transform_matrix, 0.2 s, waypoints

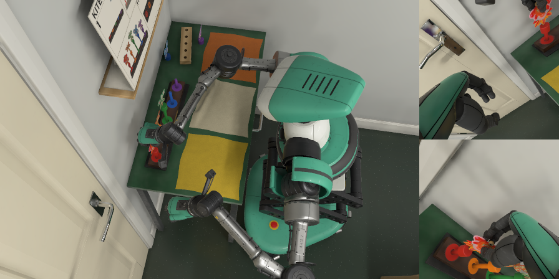R 615 74 922, 4 -25 -97, 100 -7 6, 3, tips 15 36 124, 24 54 126, 6 55 125, -10 42 58, -22 41 52. L 458 320 933, 0 0 -100, -100 6 0, 26, tips 15 -26 124, 24 -67 126, 7 -67 125, -10 -41 66, -21 -39 60. Base. Camera 278 706 2293, 8 -44 -89, -99 -14 -2
right matrix: 0.080 0.996 0.038 0.615 0.965 -0.067 -0.254 0.074 -0.250 0.057 -0.966 0.922; gripper: 0.003; thumb: 0.015 0.036 0.124; index: 0.024 0.054 0.126; middle: 0.006 0.055 0.125; ring: -0.010 0.042 0.058; little: -0.022 0.041 0.052
left matrix: -0.061 -0.998 0.004 0.458 -0.998 0.061 0.005 0.320 -0.005 -0.004 -1.000 0.933; gripper: 0.026; thumb: 0.015 -0.026 0.124; index: 0.024 -0.067 0.126; middle: 0.007 -0.067 0.125; ring: -0.010 -0.041 0.066; little: -0.021 -0.039 0.060
base: 0.000 0.000 0.000

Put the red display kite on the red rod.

right matrix: 0.079 0.996 0.039 0.614 0.965 -0.067 -0.254 0.075 -0.250 0.057 -0.967 0.919; gripper: 0.000; thumb: 0.015 0.043 0.122; index: 0.023 0.049 0.124; middle: 0.006 0.051 0.123; ring: -0.010 0.042 0.057; little: -0.021 0.041 0.052
left matrix: -0.063 -0.998 0.004 0.458 -0.998 0.063 0.003 0.320 -0.003 -0.004 -1.000 0.933; thumb: 0.015 -0.025 0.124
